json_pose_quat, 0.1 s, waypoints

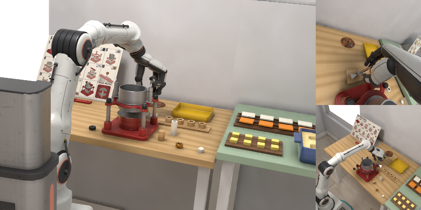R 707 -174 120, 0 0 -100, 71 -71 0, 32, tips 21 39 177, 33 92 178, 9 92 178, -14 57 94, -30 55 84. Base. Camera -944 -441 596, 95 13 -30, 16 -98 8
{"arm": {"position": [0.707, -0.174, 0.120], "rotation": [0.001, -0.924, -0.381, 0.000], "gripper": 0.032, "thumb": [0.021, 0.039, 0.177], "index": [0.033, 0.092, 0.178], "middle": [0.009, 0.092, 0.178], "ring": [-0.014, 0.057, 0.094], "little": [-0.030, 0.055, 0.084]}, "base": [0.000, 0.000, 0.000]}

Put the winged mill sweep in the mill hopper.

{"arm": {"position": [0.707, -0.175, 0.121], "rotation": [-0.002, -0.923, -0.384, 0.003], "gripper": 0.029, "thumb": [0.022, 0.042, 0.177], "index": [0.033, 0.091, 0.178], "middle": [0.009, 0.091, 0.177], "little": [-0.029, 0.055, 0.085]}, "base": [0.000, 0.001, 0.001]}
